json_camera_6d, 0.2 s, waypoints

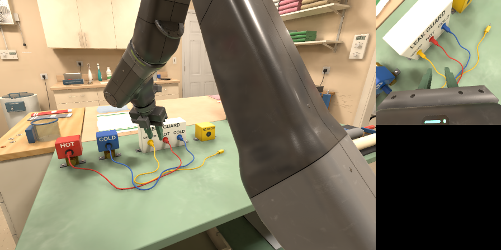R -116 38 701, 13 73 67, 95 10 -29, 32. Camera 1260, 0 -94 -33
{"arm": {"position": [-0.116, 0.038, 0.701], "rotation": [0.281, -0.675, 0.683, 0.951, 0.099, -0.294], "gripper": 0.032}}

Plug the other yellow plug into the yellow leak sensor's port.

{"arm": {"position": [-0.065, 0.037, 0.715], "rotation": [0.406, -0.661, 0.631, 0.894, 0.143, -0.425], "gripper": 0.032}}
